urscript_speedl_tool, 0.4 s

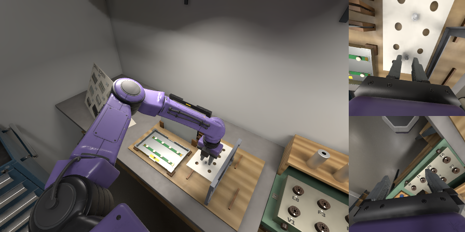R 442 460 -11, 0 100 0, -23 0 97, 94. L 150 647 415, 0 100 0, 79 0 -62, 29. Base. Camera 701, 0 67 74, 100 0 0

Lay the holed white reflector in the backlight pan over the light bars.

speedl(in_tool([0.000, 0.000, 0.000, 0.00, 0.00, 0.00]), a=5) # right
rq_move(0) # right
speedl(in_tool([0.000, 0.001, 0.033, 0.00, 0.00, 0.00]), a=5) # left
rq_move(175) # left
set_base([0.000, 0.000, 0.000])
